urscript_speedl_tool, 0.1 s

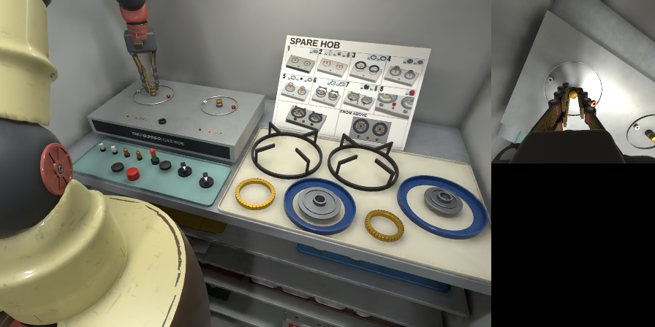R -337 457 953, -1 100 -1, 97 1 25, 17. Base. Camera 1381, -1 66 75, 100 1 0

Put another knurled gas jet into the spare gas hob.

speedl(in_tool([-0.002, 0.013, 0.000, 0.01, 0.01, 2.13]), a=5)
rq_move(241)
set_base([0.000, 0.000, 0.00])
